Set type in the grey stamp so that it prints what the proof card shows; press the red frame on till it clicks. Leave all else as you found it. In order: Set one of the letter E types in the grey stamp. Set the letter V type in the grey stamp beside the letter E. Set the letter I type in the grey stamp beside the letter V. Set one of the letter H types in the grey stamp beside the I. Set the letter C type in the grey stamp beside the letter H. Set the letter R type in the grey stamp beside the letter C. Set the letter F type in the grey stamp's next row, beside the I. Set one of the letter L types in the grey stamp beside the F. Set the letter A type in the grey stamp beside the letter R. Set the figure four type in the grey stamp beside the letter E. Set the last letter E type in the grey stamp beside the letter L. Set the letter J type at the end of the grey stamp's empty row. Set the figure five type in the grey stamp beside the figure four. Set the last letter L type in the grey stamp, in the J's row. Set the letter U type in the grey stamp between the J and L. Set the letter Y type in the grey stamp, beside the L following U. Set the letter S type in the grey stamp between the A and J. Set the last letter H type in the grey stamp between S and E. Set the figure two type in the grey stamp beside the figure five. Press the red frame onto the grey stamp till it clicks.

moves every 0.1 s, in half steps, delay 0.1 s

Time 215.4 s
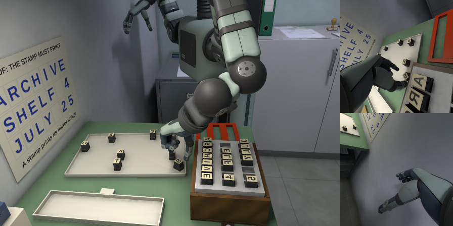C528 R467544515501600500407501464081t513490603i518589604m503590605r489590602e485492589 L502594370500600500577499436020t512483605i513437605m505464562r491466555e530504399

hold
hold
Lt500496500i499503500
Li500503499
L501498504t501484497i501515497m500500498r500500499
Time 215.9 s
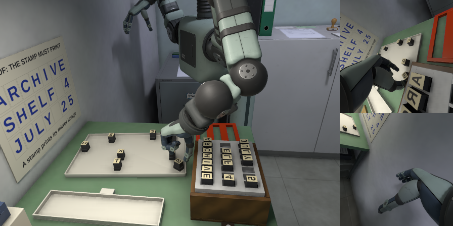C528 R467543516501600500407500464081t513490603i518589604m503590605r489590602e485492589 L502594370500600500577500436018t512482605i513439605m505464562r491466555e531504399

Lt500499500i500502500m499500500r500500501
Lt501492498i501506499m500500499r501500500
Lt500506501i500495501m500500501r500500501
hold
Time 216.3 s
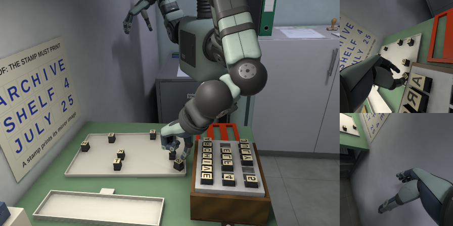C528 R467544516501600500407500464081t513490603i518589604m503590605r489590602e485492589 L502594371500600500577500436006t513473603i513446604m505464561r492466555e531504399

Li499496501
hold
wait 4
L500504502500502500500
L498510502500504500500
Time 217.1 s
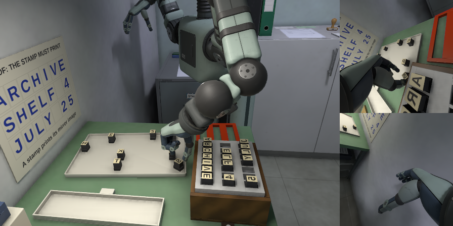C528 R467544516501600500407500464081t513490603i518589604m503590605r489590602e485492589 L502594371500600500577500436014t513479604i513442605m505464562r491466556e531504399

L497518505500506500500
L497524505500506500500
L498522502
L500514502
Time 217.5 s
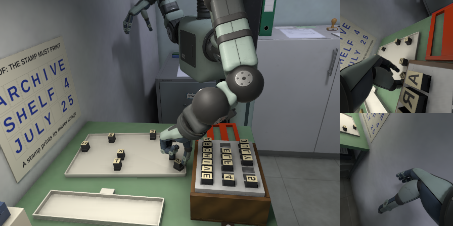C528 R468543516501600500407500464081t513490603i518589604m503590605r489590602e485492589 L501597371500600500575500434014t513479604i513442605m505464562r491466556e529507397

hold
hold
hold
L500498502t500496500i500503500
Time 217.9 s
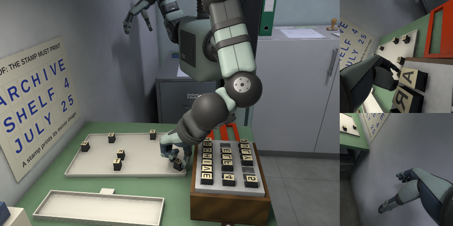C528 R468544516501600500407500464081t513490603i518589604m503590605r489590602e485492589 L501600371500600500575500433014t513479604i513442605m505464562r491466556e529508396

Lt500494500i500504500
Li500504500
Lt500495500i500504500
Lt499500500
